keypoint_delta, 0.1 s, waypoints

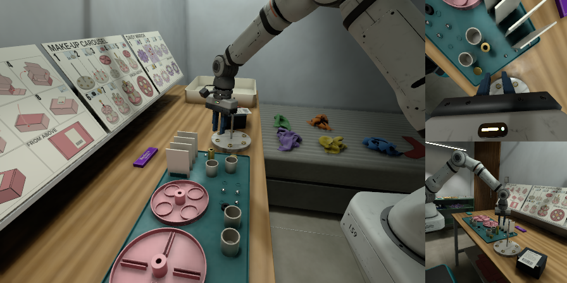R 31 355 714, -7 99 -9, -75 1 66, 24. Camera 483, 1 50 87, 100 -2 0

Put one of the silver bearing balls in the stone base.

R477526503499501500495500495
